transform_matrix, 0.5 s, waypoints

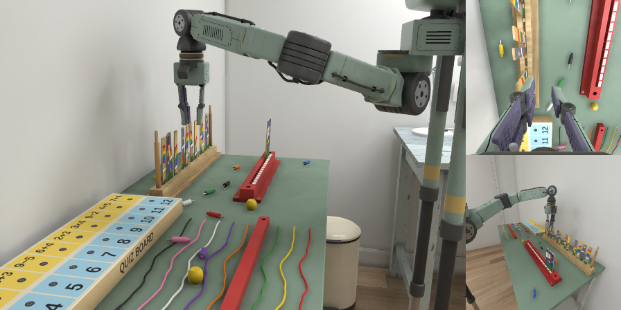R 764 75 956, 0 -1 -100, -100 0 0, 25. Base. Camera 395 1236 1145, 21 -95 -23, -98 -22 0
matrix: 0.001 -1.000 0.004 0.764 -1.000 -0.001 -0.011 0.075 0.011 -0.004 -1.000 0.956; gripper: 0.025
base: 0.000 0.000 0.000

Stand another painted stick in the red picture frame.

matrix: 0.002 -1.000 0.001 0.815 -1.000 -0.002 -0.003 0.143 0.003 -0.001 -1.000 0.937
